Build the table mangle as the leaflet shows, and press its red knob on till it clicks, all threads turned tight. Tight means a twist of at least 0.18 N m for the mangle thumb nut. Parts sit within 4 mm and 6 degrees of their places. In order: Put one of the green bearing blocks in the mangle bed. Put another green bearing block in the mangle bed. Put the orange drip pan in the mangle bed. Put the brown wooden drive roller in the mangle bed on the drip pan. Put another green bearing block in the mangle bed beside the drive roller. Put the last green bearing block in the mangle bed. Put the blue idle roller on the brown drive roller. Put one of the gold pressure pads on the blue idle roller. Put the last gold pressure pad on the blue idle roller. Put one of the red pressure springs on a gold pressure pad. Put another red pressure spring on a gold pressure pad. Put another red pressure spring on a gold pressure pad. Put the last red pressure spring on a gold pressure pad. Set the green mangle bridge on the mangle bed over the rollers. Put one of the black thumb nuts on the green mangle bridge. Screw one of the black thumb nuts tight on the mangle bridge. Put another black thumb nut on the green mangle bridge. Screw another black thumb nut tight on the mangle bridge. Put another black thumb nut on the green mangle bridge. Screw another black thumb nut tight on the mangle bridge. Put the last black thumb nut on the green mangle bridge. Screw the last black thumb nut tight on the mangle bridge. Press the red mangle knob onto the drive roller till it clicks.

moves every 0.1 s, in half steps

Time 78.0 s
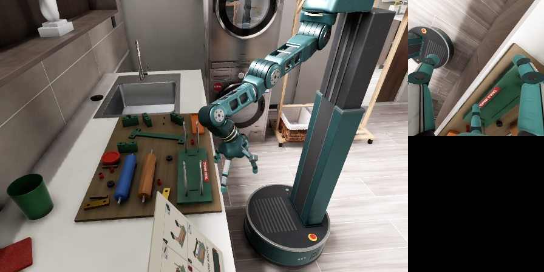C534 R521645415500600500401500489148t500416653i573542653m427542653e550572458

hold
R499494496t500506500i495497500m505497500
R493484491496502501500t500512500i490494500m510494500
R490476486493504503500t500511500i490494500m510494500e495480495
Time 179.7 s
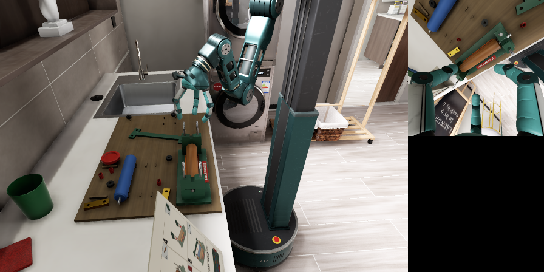C534 R489601442487596477589522540079t500452653i541524653m458524653e537604491

R503504512
R500500504500498500500
R500500500
R500500500500500500500
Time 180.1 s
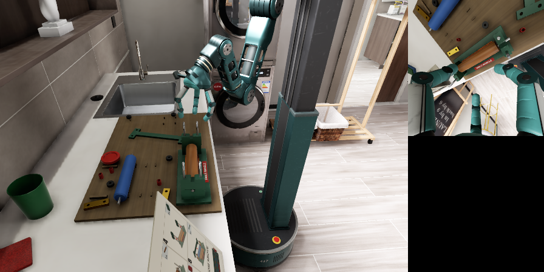C534 R489602444486596476587524544079t500452653i541524653m458524653e538605493

hold
B500500496
B500500489
B500500481
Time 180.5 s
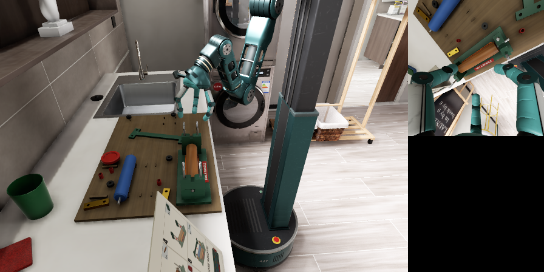C534 R488602445485596476587524543079t500452653i541524653m458524653e538605494

B500500474
R498500502 B500500467
B500500461
B500500454
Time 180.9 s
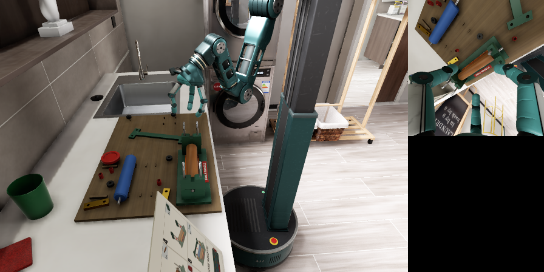C534 R482602454483596478591524534079t500452653i541524653m458524653e536605497

B500500449
B500500443
B500500439
B500500434
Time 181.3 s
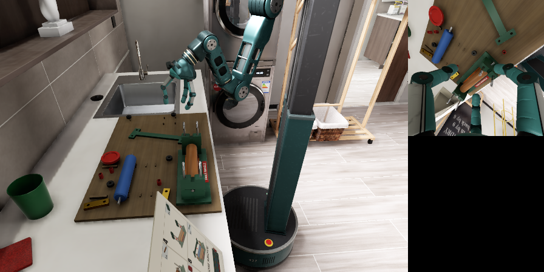C534 R473602470480596481595524519079t500452653i541524653m458524653e533605505

B500500429
R500500502 B500500425
B500500422
B500500420
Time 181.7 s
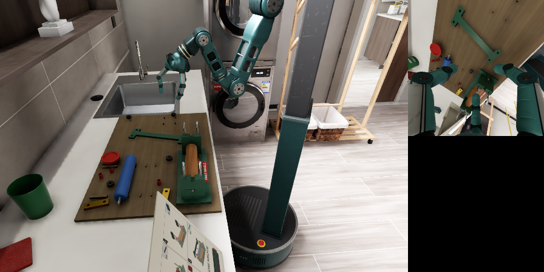C534 R465602495476596485597524498079t500452653i541524653m458524653e532605515

B500500417
B500500415
B500500414
B500500414
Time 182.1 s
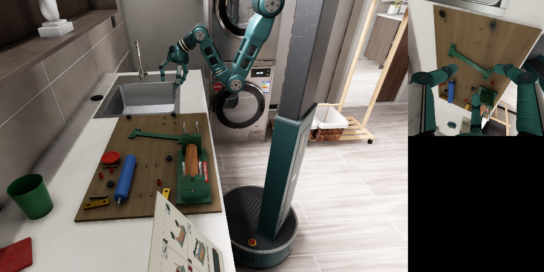C534 R464602523473596492593524474079t500452653i541524653m458524653e533605526

B500500414
B500500414
B500500416
B500500418
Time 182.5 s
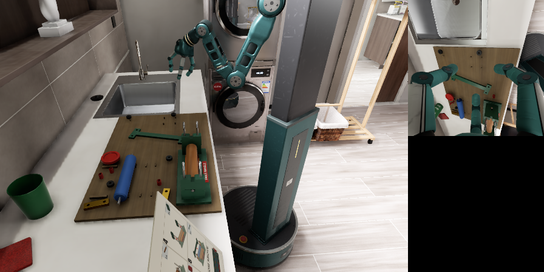C534 R469602552472596499584524451079t500452653i541524653m458524653e537605538

B500500420
B500500423
B500500427
B500500431
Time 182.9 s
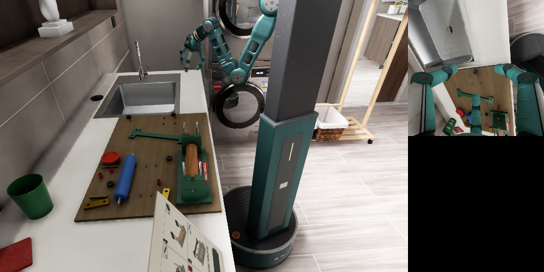C534 R480602576473596505570524433079t500452653i541524653m458524653e543605546

B500500436
B500500441
B500500446
B500500452
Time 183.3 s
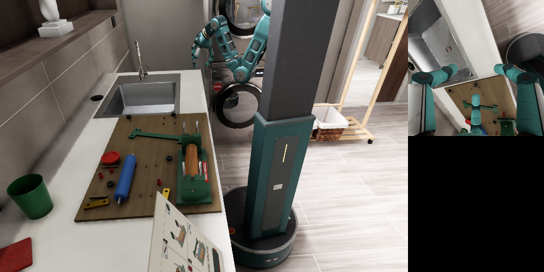C534 R492602592474596510557524421079t500452653i541524653m458524653e549605552

R498500499 B500500458
B500500464
B500500471
B500500478
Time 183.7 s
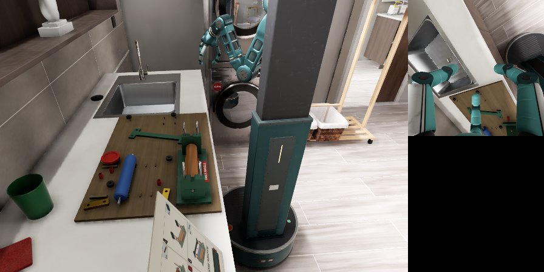C534 R501602601475596513548524416079t500452653i541524653m458524653e553605555

B500500485
R498500498 B500500492
hold
hold
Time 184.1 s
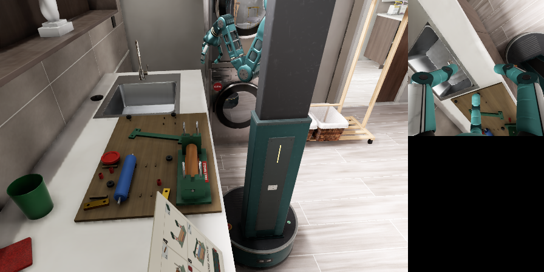C534 R504602603476596514546524414079t500452653i541524653m458524653e554605556

hold
B497500500
B487500500
B472500500
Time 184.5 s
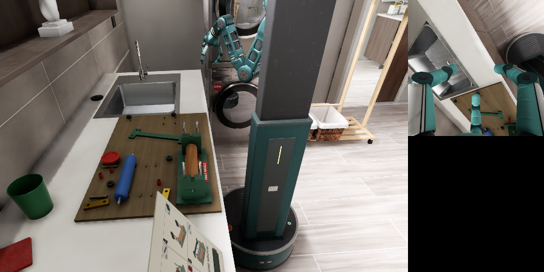C534 R504602601476596513546523414079t500452653i541524653m458524653e554605554

B458500500
B448500500
B441500500
B438500499
